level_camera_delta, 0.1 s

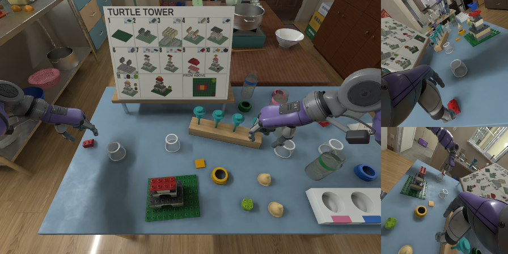R 200 387 254, 0 100 0, -94 0 34, 26, tips 16 19 124, 15 75 125, 7 43 74, -10 40 66. L -376 491 343, 1 100 -1, -95 1 -31, 40, tips 15 -9 124, 15 -85 125, 6 -43 74, -10 -40 66. Base. Head 0 52. Camera 1315, 0 79 61, 100 0 0

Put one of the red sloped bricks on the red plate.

R500500500500500500501t500500500i500500500m500500500r500500499 L489507502501506502501t500500500i500500500m500500500r500500500 B500500500 E499499
